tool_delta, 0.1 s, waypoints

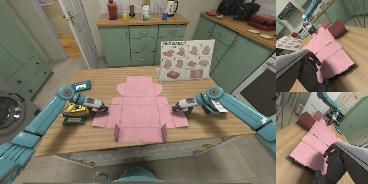R 263 564 326, -7 100 1, -98 -7 17, 30, tips 16 15 108, 17 76 107, 6 44 74. L -237 564 325, 7 100 2, -98 8 -17, 30, tips 15 -15 108, 16 -75 108, 6 -44 74. Base. Head 0 49. Camera 1378, 0 75 66, 100 0 0

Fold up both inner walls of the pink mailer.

R503520481499500500486t501504498i500499500m500500500 L503481481501500500486t501496498i500500500m500500500 B500500500 E499500
